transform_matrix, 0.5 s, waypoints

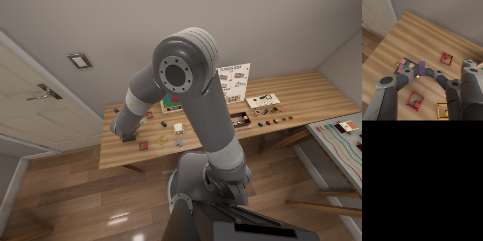R 330 516 161, 45 35 -82, 68 -73 6, 13, tips 0 -21 175, 30 104 173, 0 16 177, -30 95 176. Base. Camera 5 163 841, 48 4 -87, 9 -100 0
matrix: 0.582 0.676 0.452 0.330 0.581 -0.735 0.350 0.516 0.569 0.059 -0.820 0.161; gripper: 0.013; thumb: 0.000 -0.021 0.175; index: 0.030 0.104 0.173; middle: 0.000 0.016 0.177; ring: -0.030 0.095 0.176
base: 0.000 0.000 0.000

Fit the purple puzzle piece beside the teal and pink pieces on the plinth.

matrix: 0.838 0.347 0.420 0.297 0.329 -0.937 0.116 0.543 0.434 0.041 -0.900 0.146; gripper: 0.000; thumb: 0.000 -0.011 0.171; index: 0.030 0.108 0.170; middle: 0.000 0.000 0.170
